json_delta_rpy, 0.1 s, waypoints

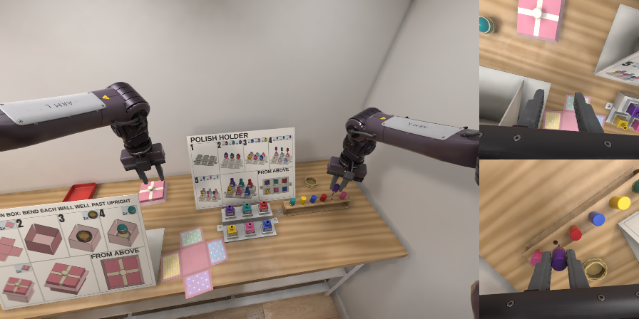R 554 -440 125, 1 0 -100, 51 86 0, 20. L 610 205 214, 0 0 -100, 17 -99 0, 40. Base. Camera 140 -14 697, 73 -10 -68, -14 -99 0

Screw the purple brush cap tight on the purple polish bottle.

{"right": {"position": {"x": -4.2, "y": 41.0, "z": 30.0}, "rotation": {"roll": 0.2, "pitch": 0.5, "yaw": 22.0}, "grip": 0.00}, "left": {"position": {"x": -0.1, "y": 0.3, "z": -0.3}, "rotation": {"roll": 0.0, "pitch": 0.5, "yaw": 0.0}}, "base": {"forward": -0.2, "left": 0.1, "turn_left": 0.0}}
